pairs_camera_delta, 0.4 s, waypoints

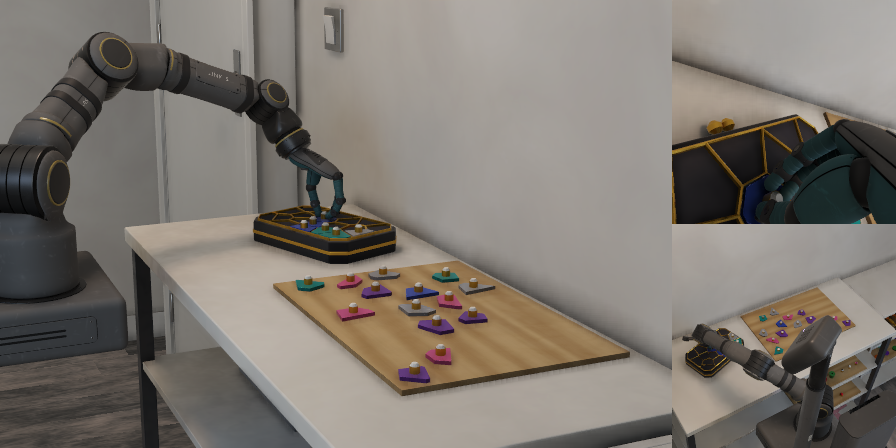R -20 -22 1968, 0 97 24, 91 10 -41, 10, tips 13 28 105, 18 49 105, 3 52 105. Base. Camera 513, -1 -97 -24

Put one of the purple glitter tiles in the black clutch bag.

position x=+2 y=-20 z=-13 grip=+7 thumb thumb_x=+0 thumb_y=-4 thumb_z=+0 index index_x=+0 index_y=+4 index_z=+0 middle middle_x=+0 middle_y=+2 middle_z=+0 | base forward=+0 left=+0 turn_left=+0.0
